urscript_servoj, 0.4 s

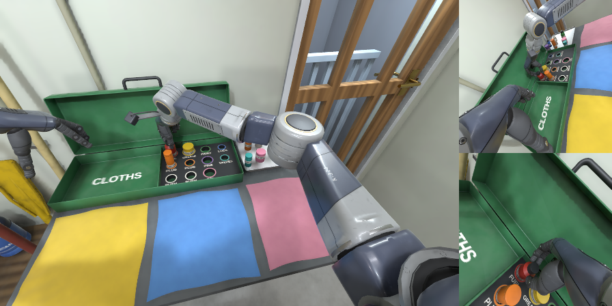R joints -5 92 -85 44 69 -63 33, 669 85 79, 0 0 -100, 94 34 0, 29, tips 15 25 125, 23 68 125, 6 69 125, -10 41 63, -21 39 58. L joints 55 81 -42 83 88 -102 -21, 502 297 202, -1 0 -100, -71 71 0, 96, tips 15 12 123, 21 -106 124, 4 -106 125, -13 -107 122, -28 -104 102. Torso joints 511. Base. Head -12 42. Camera 116 -15 499, 72 -15 -67, -21 -98 0
servoj([-0.0790, 1.6096, -1.4866, 0.7689, 1.2002, -1.0936, 0.5704]) # right
rq_move(178) # right
set_thumb([0.015, 0.025, 0.125]) # right
set_index([0.023, 0.068, 0.125]) # right
set_middle([0.006, 0.069, 0.125]) # right
set_ring([-0.010, 0.041, 0.063]) # right
set_little([-0.021, 0.039, 0.058]) # right
servoj([0.9620, 1.4201, -0.7252, 1.4469, 1.5325, -1.7798, -0.3598]) # left
rq_move(0) # left
set_thumb([0.015, 0.012, 0.123]) # left
set_index([0.021, -0.106, 0.124]) # left
set_middle([0.004, -0.106, 0.125]) # left
set_ring([-0.013, -0.107, 0.122]) # left
set_little([-0.028, -0.104, 0.102]) # left
set_torso([0.511])
set_base([0.000, 0.000, 0.0000])
set_head([-0.2079, 0.7350])

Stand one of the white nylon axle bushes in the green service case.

servoj([-0.0785, 1.6195, -1.4785, 0.7681, 1.2038, -1.1053, 0.5649]) # right
rq_move(146) # right
set_thumb([0.015, 0.018, 0.124]) # right
set_index([0.023, 0.075, 0.125]) # right
set_middle([0.007, 0.075, 0.125]) # right
set_ring([-0.010, 0.040, 0.066]) # right
set_little([-0.021, 0.039, 0.060]) # right
set_base([0.000, 0.000, -0.0001])
set_head([-0.2089, 0.7371])
